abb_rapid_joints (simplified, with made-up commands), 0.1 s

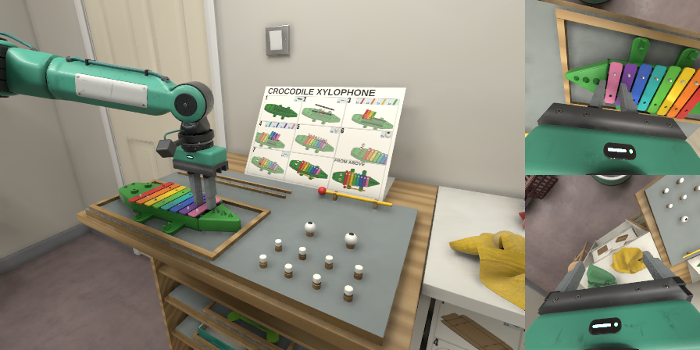R joints 101 37 -86 100 -79 99 -110, 577 -153 281, 0 0 -100, 10 100 0, 110. L joints 86 77 -100 120 82 -78 61, 457 399 65, 0 0 -100, -29 96 0, 26. Torso joints 643. Base. Camera 197 -109 336, 60 72 -36, 76 -65 -4
T_ROB_R: MoveAbsJ [101.3,36.9,-86.0,99.7,-79.2,99.0,-110.3], v10, fine, tool0;
T_ROB_R: g_MoveTo 110.0;
T_ROB_L: MoveAbsJ [85.9,77.1,-99.9,120.2,81.8,-78.2,61.0], v10, fine, tool0;
T_ROB_L: g_MoveTo 26.2;
Set_torso [642.9];
Set_base [0.0,0.0,0.0];

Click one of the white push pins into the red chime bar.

T_ROB_L: MoveAbsJ [86.5,77.1,-99.3,120.5,82.5,-79.0,60.1], v30, fine, tool0;
